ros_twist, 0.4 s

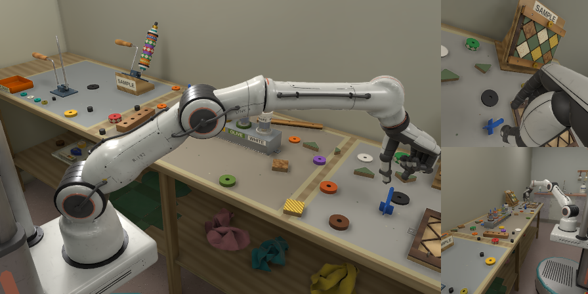R 711 -515 934, 0 0 -100, 87 -49 0, 22, tips 22 36 176, 22 96 178, 9 62 106, -14 58 93, -30 55 85. Base. Camera -250 -747 1518, 63 59 -50, 69 -73 1

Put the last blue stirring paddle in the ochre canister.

twist: {linear: {x: 0.001, y: 0.002, z: -0.011}, angular: {x: 0.00, y: 0.00, z: 0.00}}
gripper: {position: 0.022}
thumb: {thumb_x: 0.000, thumb_y: 0.000, thumb_z: 0.000}
index: {index_x: 0.000, index_y: 0.000, index_z: 0.000}
middle: {middle_x: 0.000, middle_y: 0.000, middle_z: 0.000}
ring: {ring_x: 0.000, ring_y: 0.000, ring_z: 0.000}
little: {little_x: 0.000, little_y: 0.000, little_z: 0.000}
cmd_vel: {linear: {x: 0.000, y: 0.000}, angular: {z: 0.000}}
